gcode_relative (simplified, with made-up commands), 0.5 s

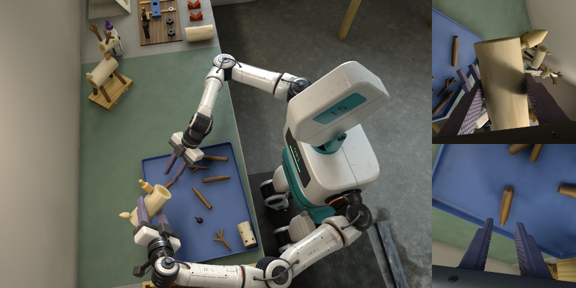R 578 -101 74, 56 32 -77, -50 87 0, 34. L 649 57 252, 10 -87 -48, 64 -31 70, 62. Base. Camera 510 427 1324, -9 -44 -89, -97 23 -1

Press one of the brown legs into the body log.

T1 G91 G1 X10.1 Y6.6 Z-23.6
T2 G91 G1 X0.0 Y0.0 Z0.0 A0.0 B0.0 C0.0 S52.4
